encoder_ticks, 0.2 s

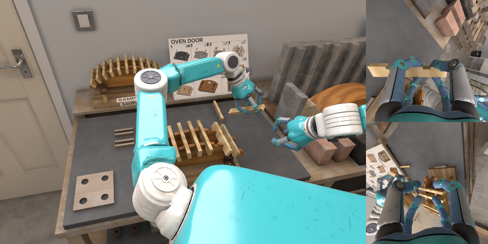R joints 111 45 -79 127 73 -65 -30, 394 9 1050, 50 39 -77, -76 62 -18, 36, tips 0 -25 123, 25 0 123, 0 25 123, -25 0 123. L joints 93 49 -76 75 -57 64 -21, 570 96 1014, 7 -59 -81, 46 -70 55, 33, tips 0 22 122, 23 0 122, 0 -24 122, -25 0 122. Torso joints 389. Base. Camera -212 160 1551, 74 20 -64, 28 -96 3
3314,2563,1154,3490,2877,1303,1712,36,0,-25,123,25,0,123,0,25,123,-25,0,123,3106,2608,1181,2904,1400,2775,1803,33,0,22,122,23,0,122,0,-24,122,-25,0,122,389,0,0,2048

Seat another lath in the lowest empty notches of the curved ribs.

3316,2564,1155,3490,2879,1302,1711,36,0,-25,123,26,0,122,0,25,123,-25,0,123,3096,2633,1186,2945,1420,2726,1900,18,0,-6,104,-17,0,92,-1,15,92,16,0,93,388,0,0,2048
